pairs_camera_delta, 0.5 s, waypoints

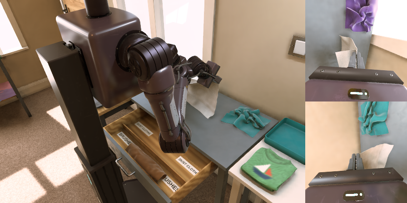R 314 -101 1070, 65 23 72, -46 88 14, 2. L 178 -142 1267, 45 51 73, 65 -75 12, 3. Base. Camera 1613, -10 -80 -59

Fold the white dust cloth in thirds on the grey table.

R: position x=+33 y=+16 z=+40 rotation rx=-3.3 ry=-2.7 rz=+4.3 grip=+2 | L: position x=+34 y=+16 z=+40 rotation rx=-3.0 ry=-2.2 rz=+3.4 grip=+1 | base forward=+0 left=+0 turn_left=+0.0
